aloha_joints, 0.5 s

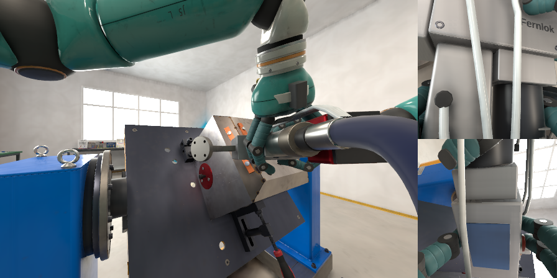R joints 105 72 -114 85 24 56 70, 542 -152 1075, 12 97 -23, 13 21 97, 54, tips 0 -29 146, 12 39 146, -12 46 147. L joints 104 26 -64 99 -109 86 11, 457 -121 1064, 41 -25 -88, 5 -96 29, 71, tips 0 51 144, 12 -39 146, -12 -35 145. Torso joints 473. Base. Head 3 0. Camera 199 5 1098, 100 5 0, 5 -100 0
[1.816, 0.459, -1.124, 1.735, -1.901, 1.495, 0.198, 0.56, 0.000, 0.051, 0.144, 0.012, -0.039, 0.146, -0.012, -0.035, 0.145, 1.825, 1.263, -1.998, 1.475, 0.420, 0.981, 1.229, 0.43, 0.000, -0.029, 0.146, 0.012, 0.039, 0.146, -0.012, 0.046, 0.147, 0.473, 0.000, 0.000, 0.000, 0.051, -0.002]

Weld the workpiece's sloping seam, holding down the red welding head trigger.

[1.817, 0.445, -1.132, 1.740, -1.905, 1.503, 0.211, 0.45, 0.000, 0.023, 0.142, 0.012, -0.016, 0.142, -0.012, -0.015, 0.142, 1.803, 1.274, -1.996, 1.495, 0.420, 0.974, 1.207, 0.31, 0.000, -0.003, 0.137, 0.012, 0.015, 0.141, -0.012, 0.028, 0.146, 0.474, 0.000, 0.000, 0.000, 0.051, -0.002]
